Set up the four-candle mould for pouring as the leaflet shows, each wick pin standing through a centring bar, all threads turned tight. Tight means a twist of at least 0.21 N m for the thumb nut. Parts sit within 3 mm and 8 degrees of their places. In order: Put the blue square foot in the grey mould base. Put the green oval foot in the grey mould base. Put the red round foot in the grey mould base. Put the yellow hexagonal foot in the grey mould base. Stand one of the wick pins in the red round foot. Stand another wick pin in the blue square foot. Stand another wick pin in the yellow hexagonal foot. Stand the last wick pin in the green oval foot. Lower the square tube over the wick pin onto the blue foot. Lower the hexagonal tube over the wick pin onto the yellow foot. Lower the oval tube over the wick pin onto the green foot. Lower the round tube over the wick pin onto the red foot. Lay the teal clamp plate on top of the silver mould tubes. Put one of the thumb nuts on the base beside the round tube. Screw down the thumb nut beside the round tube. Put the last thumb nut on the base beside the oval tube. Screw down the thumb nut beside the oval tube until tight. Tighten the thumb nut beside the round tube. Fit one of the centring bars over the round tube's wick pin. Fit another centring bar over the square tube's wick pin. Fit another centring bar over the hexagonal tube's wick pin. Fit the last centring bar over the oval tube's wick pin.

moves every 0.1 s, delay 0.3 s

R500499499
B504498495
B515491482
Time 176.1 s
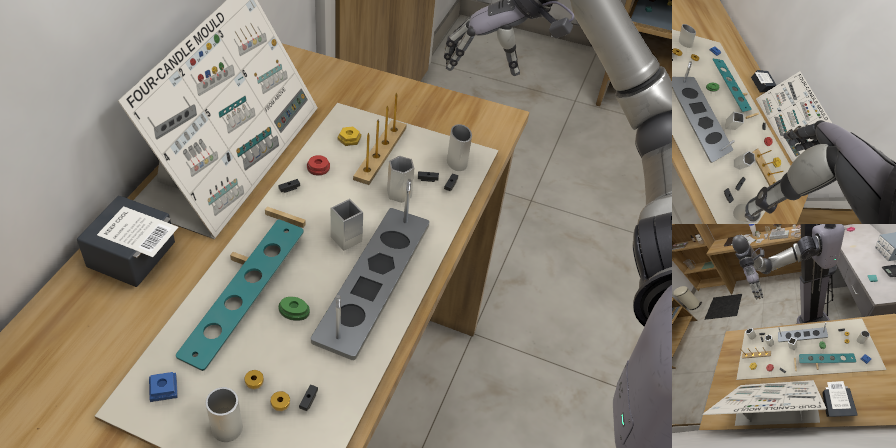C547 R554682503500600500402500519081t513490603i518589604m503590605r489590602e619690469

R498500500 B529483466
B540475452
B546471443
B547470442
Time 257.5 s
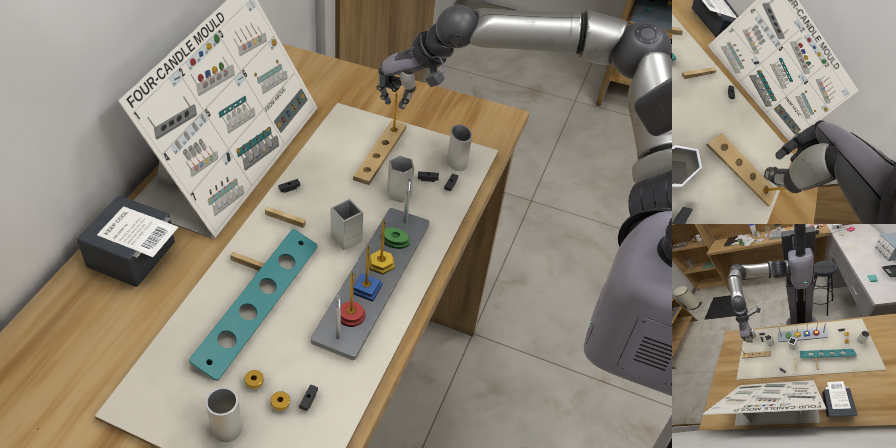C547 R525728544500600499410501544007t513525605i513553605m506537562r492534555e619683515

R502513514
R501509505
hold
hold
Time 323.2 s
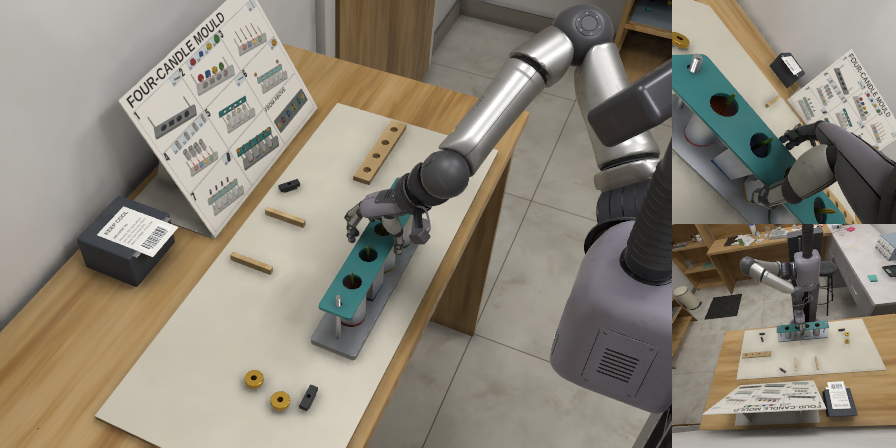C547 R514741466500600500410500543065t512500605i520578605m505578605r492536549e589667500

hold
hold
hold
R500496499
R500492499
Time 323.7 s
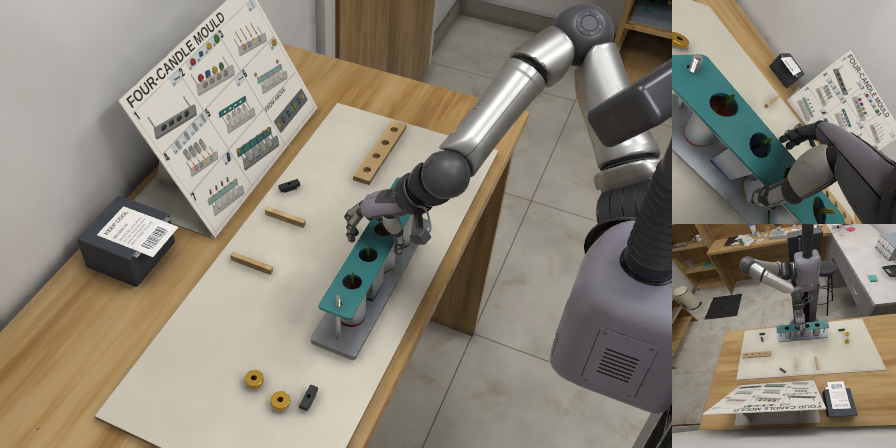C547 R514741466499600500410499543066t512500605i520578605m505579605r492534555e589666500

R500488499
R500487499
R499489499
hold
hold
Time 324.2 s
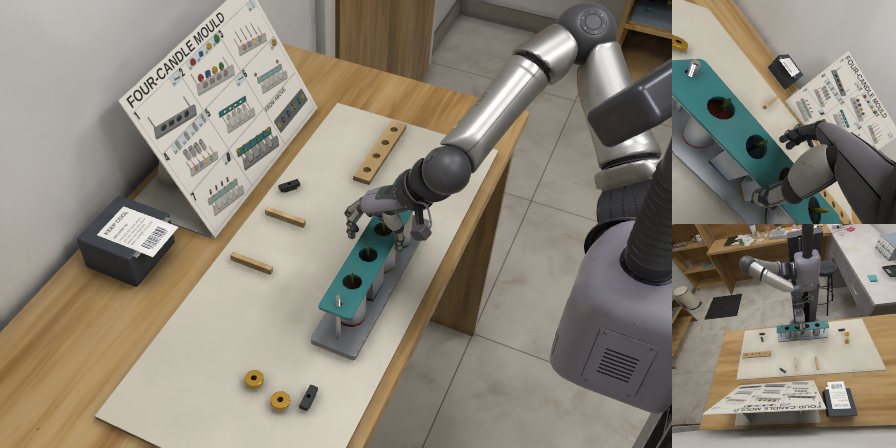C547 R514739466499600500410499543066t512500605i520578605m505579605r492534555e590666500

R500499499
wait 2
R497491495500498500500t500508500i500492500m500492500e500500500
R493483490500496499500t500512500i500489500m500488500
R483481480500492499500t500505500i500499500m500496500
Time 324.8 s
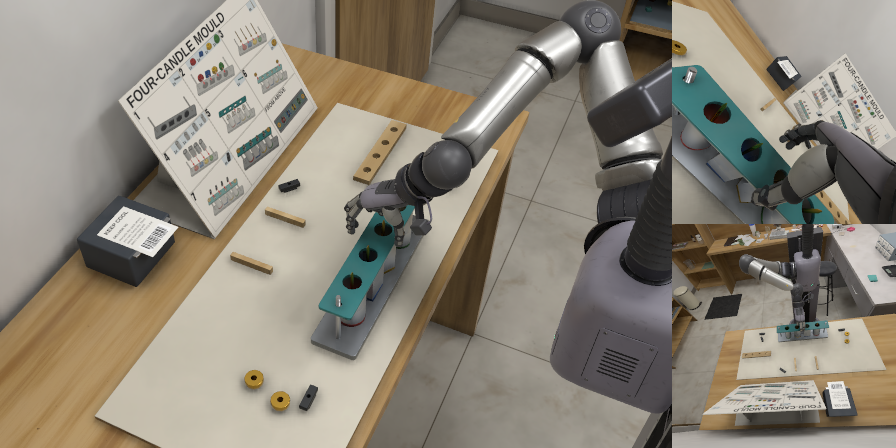C547 R514736466499600500410499543066t512500605i520578605m505579605r492534555e591665500

R473485469500488499500t501508500i499497500m500497500
R461489457500482500500t500501500i500496500m500497500
R454492449500478500500t500503500i500496500e455498475
R449495444500476501500t500503500e450504473
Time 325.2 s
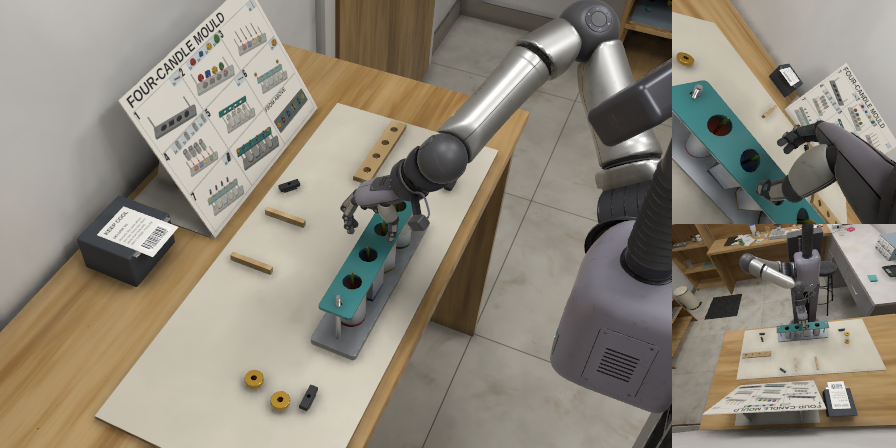C547 R511732462500600500407500538050t512508605i520572606m505571605r492534555e590664498

R448500442499475501500t501515498i499494499m500493498r500500499e448510471
R450513443499476501500t500503500i500497500m500498500r500500501e447517469
R452526445500477500500t500497500i500501500m500501500e448525469
R455538449500479501500i500503500e449533468
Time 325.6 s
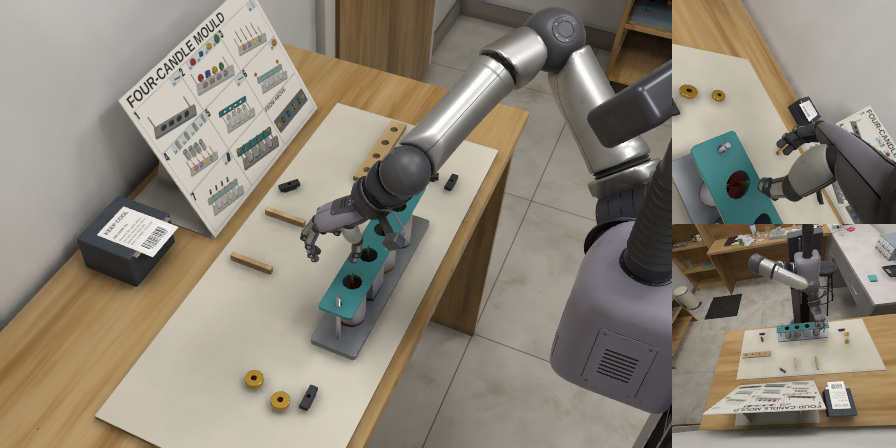C547 R492729443500600501400500510038t513515604i520566605m505566605r492534555e570663488

R457544452500480501500e452539468
R462544456499481501500
R467541461499483501500
R476536472500488501500
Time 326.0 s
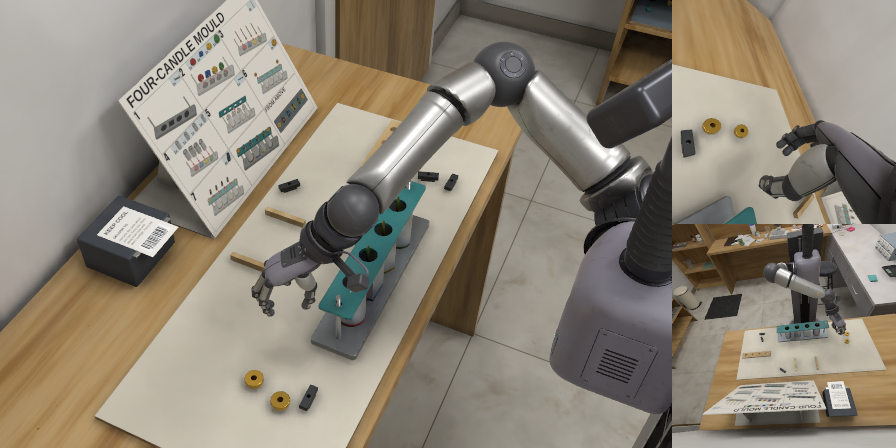C547 R478738427501600501401501487041t513513604i520567605m505566605r492534556e557669479

R485531484500493501500
R494520493
R498510498
hold
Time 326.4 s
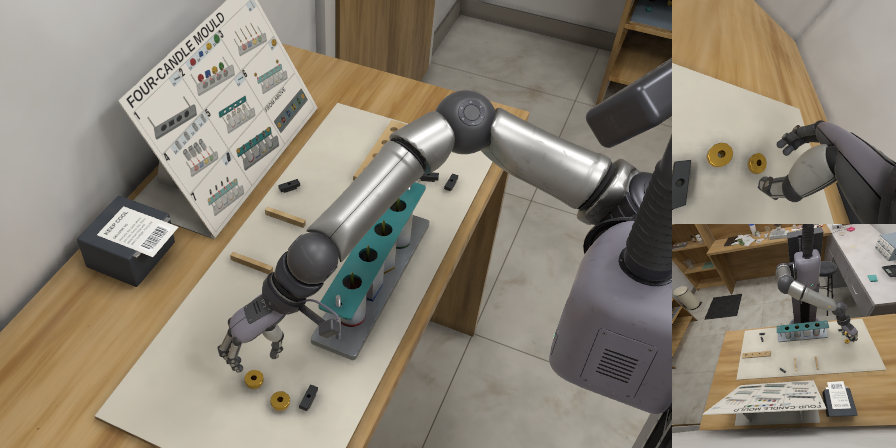C547 R467752415501600500405501469042t513512604i520567605m505567605r492534556e544682469

hold
hold
hold
hold
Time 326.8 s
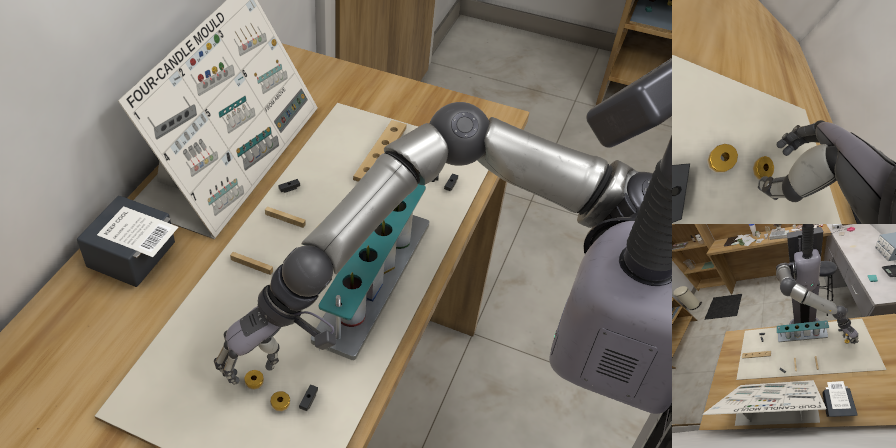C547 R466756414500600500405500467042t513512604i520567605m505567605r492534556e542686467

R501499500
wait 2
R501506501
R502512501
R502517501
R501516500e498509500
R501510499e498508500
R501505499
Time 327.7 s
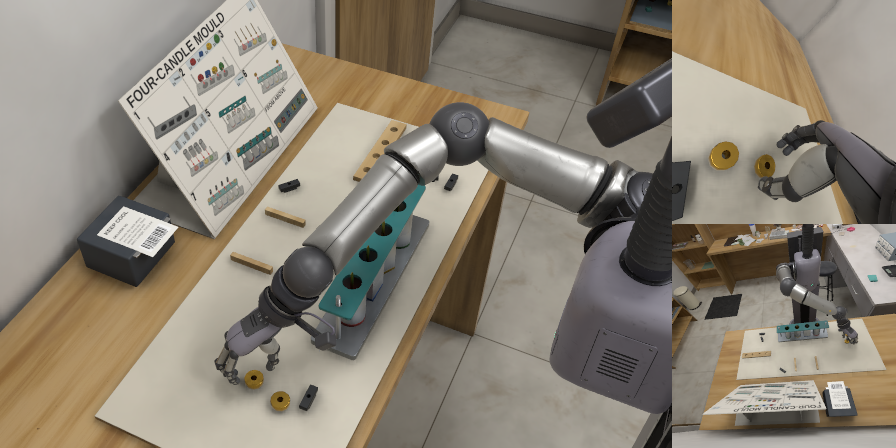C547 R466757414500600500405500467042t513512604i520567605m505567605r492534556e542687467

hold
hold
Rt500505500i500496500m500496500
Rt500513500i500488500m500488500
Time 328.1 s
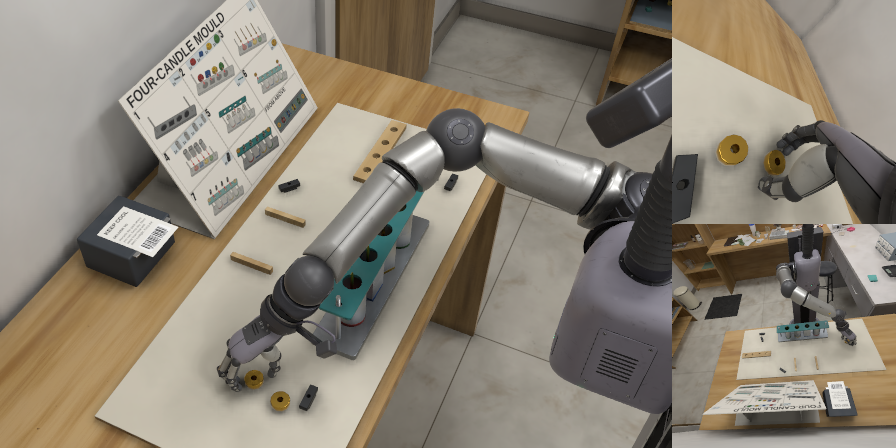C547 R467762414500600500405500467042t513512604i520567605m505567605r492534556e541689467

Ri500488500
Rt500511500i500488500m500489500
Rt500505498i500499499m500499499r500500499
Rt501515495i499495498m500495497r500500497
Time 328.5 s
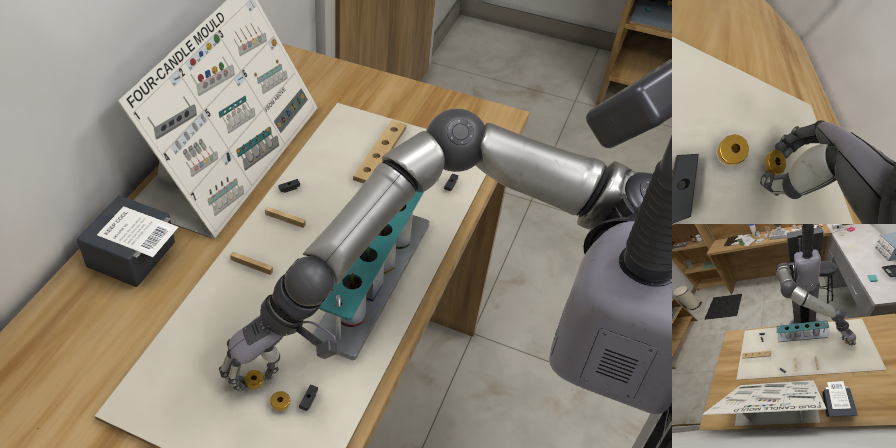C547 R467762414500600500405500467027t513520605i520560605m505559605r492534556e541689467

Rt503525490i498491496m500491495
Ri498489497
R501497499500499500500t503523491i498486496m500487495r500500498
R501489500500498500500t502522492r500500498
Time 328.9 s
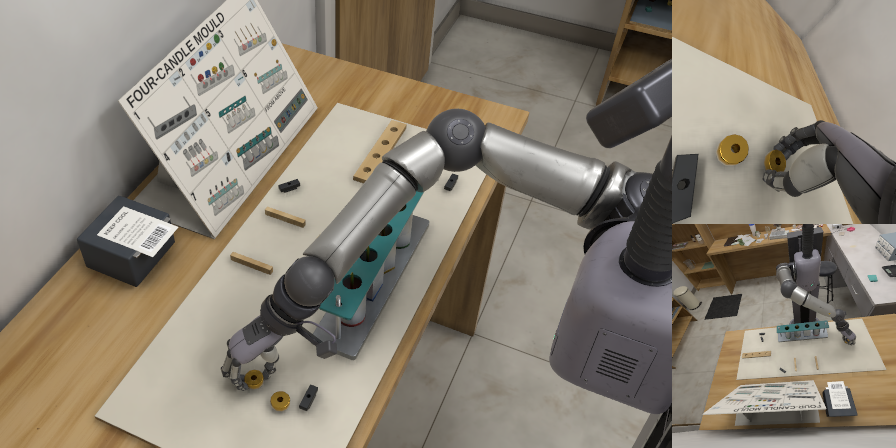C547 R467762414500600500405500467022t513523604i520558605m505558605r492534553e541689467

R503479502500495500500r500500498
R508475504500487500500t502523492r500500498
R514475508500477500500
R520476511500466500500i498487496r500500498e514513535
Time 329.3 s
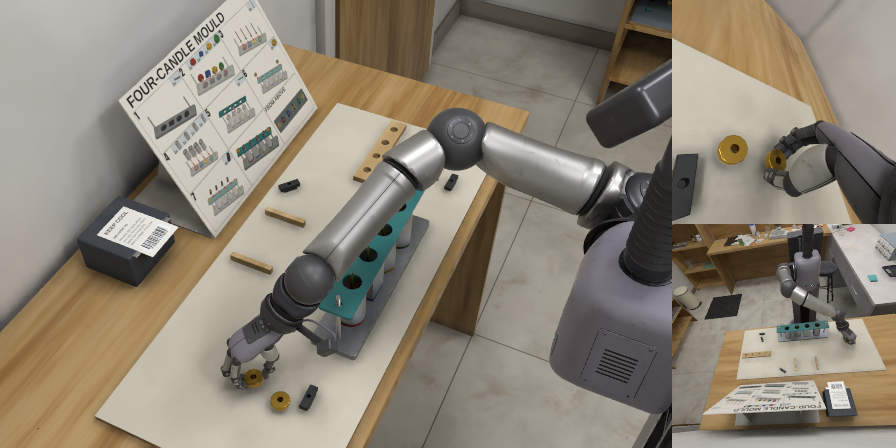C547 R467760414500600500406500466022t513523604i520558605m505557605r492534551e542689467

R524475514500458500500e514525537
R528473517500450500500
R531471519500444500500r500501498
R533470520499441500500
